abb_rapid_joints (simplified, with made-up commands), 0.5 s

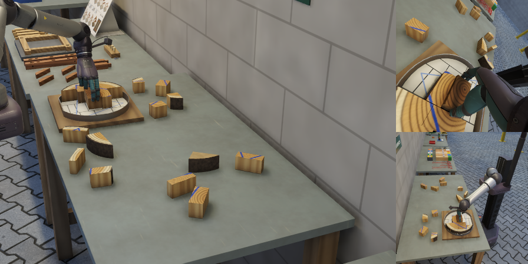R joints -56 74 -49 59 26 83 126, 554 258 83, 4 12 -99, -31 -94 -13, 82, tips 15 -1 125, 24 96 125, 6 96 125, -10 43 56, -22 41 51. Torso joints 770. Base. Camera -391 -1579 892, 56 70 -44, 78 -62 1
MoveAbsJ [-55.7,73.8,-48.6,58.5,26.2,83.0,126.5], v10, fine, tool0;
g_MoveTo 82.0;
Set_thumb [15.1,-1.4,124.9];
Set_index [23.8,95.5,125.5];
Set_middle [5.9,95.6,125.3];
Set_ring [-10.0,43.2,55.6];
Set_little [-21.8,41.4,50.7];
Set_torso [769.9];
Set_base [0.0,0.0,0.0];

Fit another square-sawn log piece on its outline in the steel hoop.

MoveAbsJ [-55.6,73.4,-48.0,59.7,27.1,81.0,126.0], v10, fine, tool0;
g_MoveTo 87.9;
Set_thumb [15.1,-4.4,124.9];
Set_index [23.7,98.5,125.5];
Set_middle [5.9,98.6,125.3];
Set_ring [-10.3,42.7,55.7];
Set_little [-21.4,41.4,50.7];
Set_base [0.0,-0.1,0.0];
